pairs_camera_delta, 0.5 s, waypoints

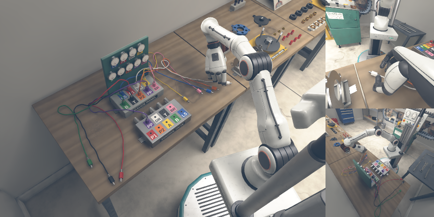R 342 -158 1389, 36 58 74, -11 81 -58, 18, tips 24 39 155, 24 95 156, 9 62 105, -14 57 93, -31 56 85. Base. Camera 1059, 5 -57 -82

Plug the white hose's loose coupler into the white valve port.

position x=+12 y=+20 z=+25 rotation rx=+0.0 ry=+0.0 rz=+0.0 grip=-9 thumb thumb_x=+0 thumb_y=+5 thumb_z=+0 index index_x=+1 index_y=-10 index_z=+0 middle middle_x=-1 middle_y=+0 middle_z=+0 ring ring_x=+0 ring_y=+0 ring_z=+0 little little_x=+1 little_y=+0 little_z=+0 | base forward=+0 left=+0 turn_left=+0.0
